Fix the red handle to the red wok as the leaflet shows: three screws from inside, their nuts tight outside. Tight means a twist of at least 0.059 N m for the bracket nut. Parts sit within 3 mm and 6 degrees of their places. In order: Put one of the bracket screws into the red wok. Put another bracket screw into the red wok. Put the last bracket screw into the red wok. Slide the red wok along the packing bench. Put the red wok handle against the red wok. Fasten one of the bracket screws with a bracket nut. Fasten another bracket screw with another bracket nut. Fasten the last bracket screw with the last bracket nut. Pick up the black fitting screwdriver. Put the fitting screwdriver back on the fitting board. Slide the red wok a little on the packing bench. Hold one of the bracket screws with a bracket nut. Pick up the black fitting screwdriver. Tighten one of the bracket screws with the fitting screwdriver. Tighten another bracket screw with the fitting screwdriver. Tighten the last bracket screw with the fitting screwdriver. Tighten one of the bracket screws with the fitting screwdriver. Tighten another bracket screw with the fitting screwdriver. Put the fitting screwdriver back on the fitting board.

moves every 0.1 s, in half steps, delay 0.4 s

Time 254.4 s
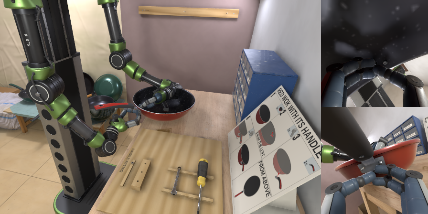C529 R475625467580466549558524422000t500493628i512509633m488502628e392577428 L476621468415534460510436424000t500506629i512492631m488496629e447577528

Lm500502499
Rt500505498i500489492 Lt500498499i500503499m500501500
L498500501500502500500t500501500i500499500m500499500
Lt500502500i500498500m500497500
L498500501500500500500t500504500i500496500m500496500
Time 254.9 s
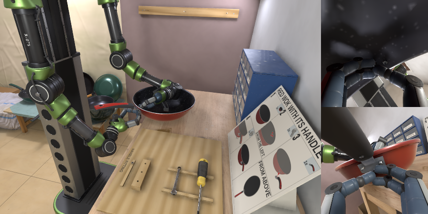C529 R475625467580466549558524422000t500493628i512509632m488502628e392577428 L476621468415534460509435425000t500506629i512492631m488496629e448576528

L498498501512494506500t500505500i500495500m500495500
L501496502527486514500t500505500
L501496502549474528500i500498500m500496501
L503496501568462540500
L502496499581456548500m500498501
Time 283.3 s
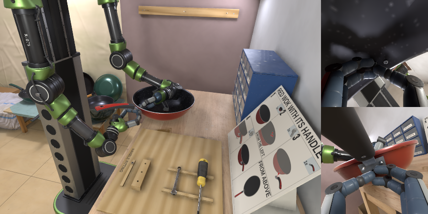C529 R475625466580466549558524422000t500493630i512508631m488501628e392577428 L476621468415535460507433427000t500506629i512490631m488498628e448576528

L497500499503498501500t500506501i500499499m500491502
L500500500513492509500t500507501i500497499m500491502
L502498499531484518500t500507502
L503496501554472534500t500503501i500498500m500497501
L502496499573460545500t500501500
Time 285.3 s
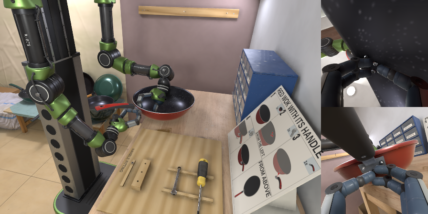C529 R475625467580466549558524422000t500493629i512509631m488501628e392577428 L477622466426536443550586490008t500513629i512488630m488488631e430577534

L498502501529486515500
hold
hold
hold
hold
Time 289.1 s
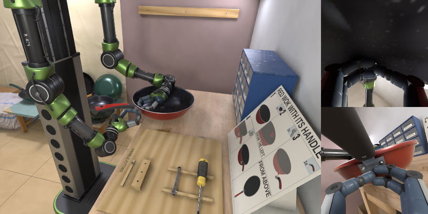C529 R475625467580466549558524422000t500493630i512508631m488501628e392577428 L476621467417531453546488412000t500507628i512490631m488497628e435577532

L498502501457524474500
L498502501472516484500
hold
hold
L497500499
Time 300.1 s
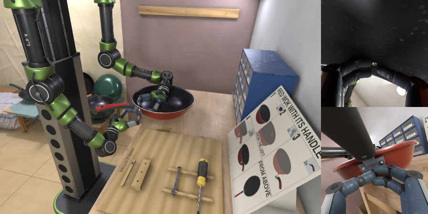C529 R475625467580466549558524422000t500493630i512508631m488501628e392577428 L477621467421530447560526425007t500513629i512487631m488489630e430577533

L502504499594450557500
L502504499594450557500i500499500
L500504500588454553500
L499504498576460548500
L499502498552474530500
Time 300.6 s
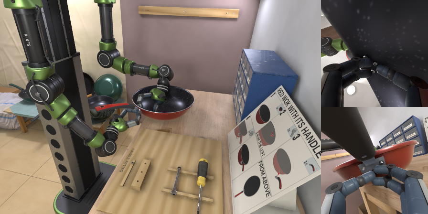C529 R475625467580466549558524422000t500493630i512508631m488501628e392577428 L477622466427536441550586490007t500513629i512489630m488489630e429577534

L497502499528486517500
hold
hold
Lm500499501
hold
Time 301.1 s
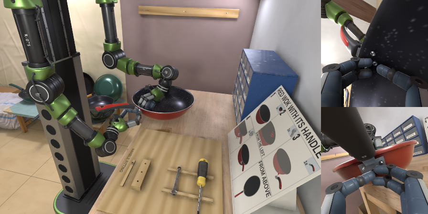C529 R475625467580466549558524422000t500493630i512508631m488501628e392577428 L478623466431544442516587547007t500513629i512488631m488489630e437577531

hold
hold
hold
hold
Lm500499501
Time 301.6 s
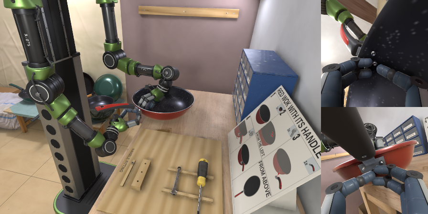C529 R475625467580466549558524422000t500493630i512508631m488501628e392577428 L478623466431544443514586549007t500513629i512488631m488489630e438577530

hold
Lt500499500i500501500m500500501
Lt500497498i500502499m500502499
L496500500t500495497i500504498m500504498
Lt500493495i500506497m500506497
Lt500494497
L498500501t500495498m500504499
L498500501496502497500i500505498
L497500499490504494500i500506498
L497500499483510488500t500495498m500501500
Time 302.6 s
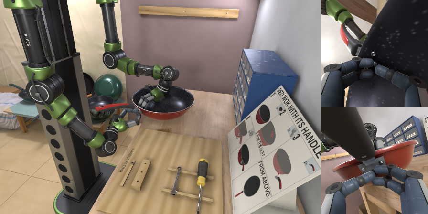C529 R475625467580466549558524422000t500493630i512508631m488501628e392577428 L477623466431544443514586549000t500508627i512491629m488492629e438577530

L497498499473514482500i500507497m500501500
L497498499462520476500
L496496500449526467500i500508496m500502499
L496496500439532461500t500495497
L496496500432536455500
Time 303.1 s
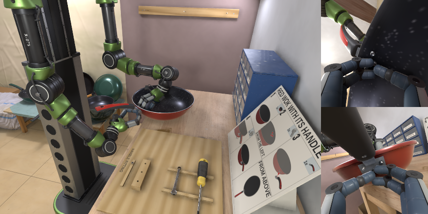C529 R475625467580466549558524422000t500493630i512509631m488501628e392577428 L477623466431543442516587546000t500507627i512490630m488495628e437577531

L496496500426538453500
L496496500424538452500
L496496500423538451500
L495498503423538451500
L495498503423538451500
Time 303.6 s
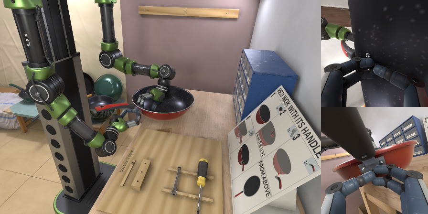C529 R475625467580466549558524422000t500493630i512509631m488501628e392577428 L477622466429539441539591513000t500507627i512490630m488496628e432577533

L495500503423538451500
L495500503422540449500
L495500503422540449500
L496500502422540449500
L496500502423540451500
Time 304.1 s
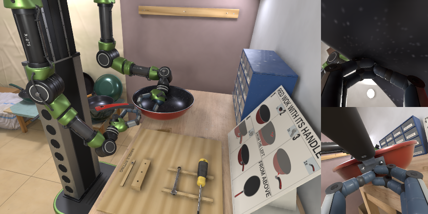C529 R475625467580466549558524422000t500493630i512509631m488501628e392577428 L477621466424532444562561450000t500507628i512490630m488496628e428577534

L497500504423542451500
L497502504423542451500
L497502504424540452500
L499502503430538456500
L499502503437534462500
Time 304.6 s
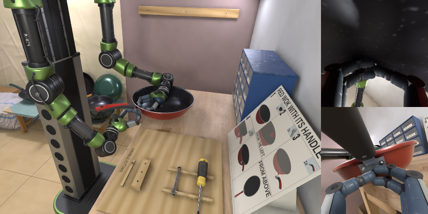C529 R475625467580466549558524422000t500493630i512509631m488501628e392577428 L476621467420531449556508417000t500507628i512490630m488496628e433577532

L499502503449528469500
L498500501460522477500t500495497m500501500
L498500501475514485500
Lt500496498i500506497m500500501
Lt500499500i500504499m500498502
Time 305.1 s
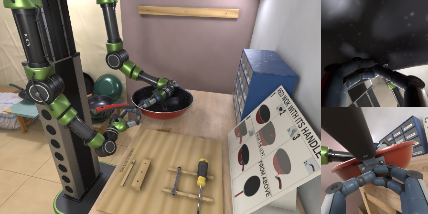C529 R475625467580466549558524422000t500493630i512509631m488501628e392577428 L476622467417534456521446419000t500507628i512491630m488496628e443577529

Lt500498500m500498501
hold
hold
Lt500497499m500501500
Lt500498499i500502499
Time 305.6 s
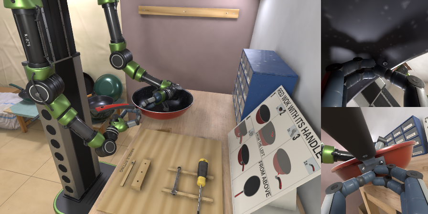C529 R475625467580466549558524422000t500493630i512509631m488501628e392577428 L476622467416535458507431428000t500507628i512492629m488496629e448576528

L496500500500498500500t500500499i500501500m500501500
Lt500502500i500499500m500498500
L496500502500496500500t500503500i500497500m500496500
L498498501506494504500t500504500i500495500m500495500
L501496502519488511500
L501496502536480525500
L501496502558468538500t500502500i500499500m500498500
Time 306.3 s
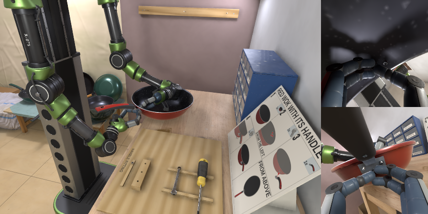C529 R475625467580466549558524422000t500493630i512509631m488501628e392577428 L476622468416535458507431428000t500507628i512492630m488495629e447576528

L502496499575458550500t500502501m500498501
L501496497585452557500m500498501
L503496496589450559500
L503498496589448559500i500500501
L503498496590448559500
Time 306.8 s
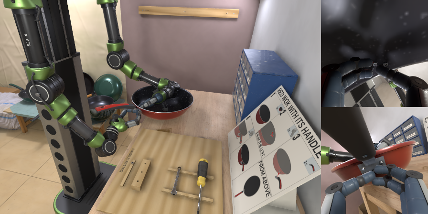C529 R475625467580466549558524422000t500493630i512509631m488501628e392577428 L476622468417533455526451417006t500512628i512488630m488490629e443577529

L500500496591448560500
L502500495591450560500
L503500496591450560500
L503500496590450559500
L504502498592450558500
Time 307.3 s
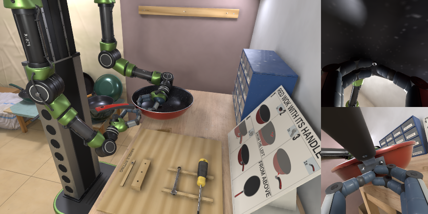C529 R475625467580466549558524422000t500493630i512509631m488501628e392577428 L477621467421530446561523424008t500513629i512488631m488489630e431577533

L504502498592450558500
L504502498593450559500
L502504499592452558500
L500504500585456552500
L499504498569464542500
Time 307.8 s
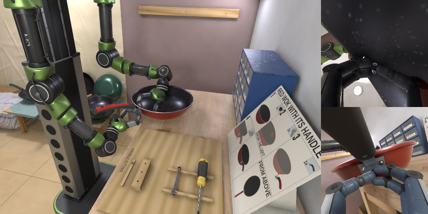C529 R475625467580466549558524422000t500493630i512509631m488501628e392577428 L477622466427534440555581480007t500513629i512488631m488489630e428577534

L499502498544478527500
hold
L498500501
hold
L498500501500500500500
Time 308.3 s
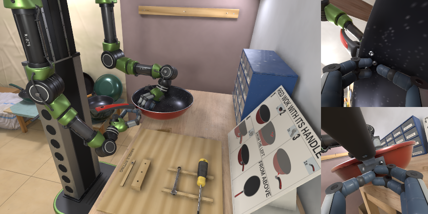C529 R475625467580466549558524422000t500493630i512509631m488501628e392577428 L478623466432543441518588544007t500513629i512488631m488489630e436577532

Lt500499501i500502500m500501501
L496500502t500498499i500502499m500501500
L494498501t500499500i500502500
Lt500495500i500505500m500505500
hold
L496500502i500505500
Lt500500499i500501499m500500499
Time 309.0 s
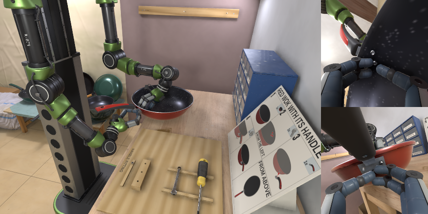C529 R475625467580466549558524422000t500493630i512509631m488501628e392577428 L478623466432544442513586549006t500512629i512489631m488489631e438577531

L496500502494502496500t500497497i500504497m500501498
L496500500487506491500t500494496i500506496m500503498
L497500499477512484500t500493496i500507496m500504498
L497498499467518478500
L497498499454524469500i500508495
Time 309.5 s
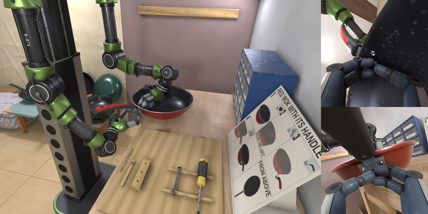C529 R475625467580466549558524422000t500493630i512509631m488501628e392577428 L477623466432544442513586549000t500508629i512491632m488493630e437577531

L497496499442530463500i500508496
L496496500434534456500
L496496500428538452500i500509495m500502499
L496496500425538450500
L496498500425538450500
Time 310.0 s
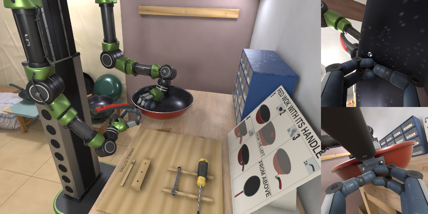C529 R475625467580466549558524422000t500493630i512509631m488501628e392577428 L477623466431541441530591528000t500507628i512491631m488496628e434577532

L495498503424538448500
L495500503422538449500
L496500502422538449500
L496500502422540449500
L496500502424540448500
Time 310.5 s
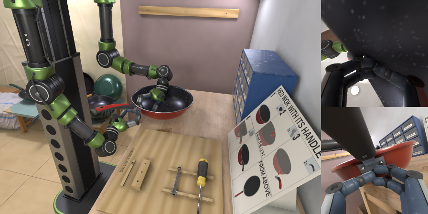C529 R475625467580466549558524422000t500493630i512509631m488501628e392577428 L477622466427534441558577472000t500507628i512491631m488497628e428577535

L496500502424540448500
L496502502424540448500
Rt500506496i500489493 L497502504424540448500
L497502504422540449500
L497502504423542451500
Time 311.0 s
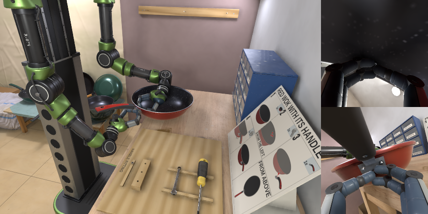C529 R475625467580466549558524422000t500493630i512509631m488501628e392577428 L476621466421530446561526425000t500507628i512491631m488497628e429577534

L499502503428540452500
L498502501435536458500
L500502500445530464500
L500502500455524471500
L500502500469518482500
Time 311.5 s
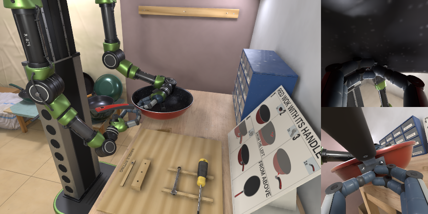C529 R475625467580466549558524422000t500493630i512509631m488501628e392577428 L475621467418532453535464414000t500507628i512491631m488497628e437577531

hold
hold
L499502498497502499500
hold
hold
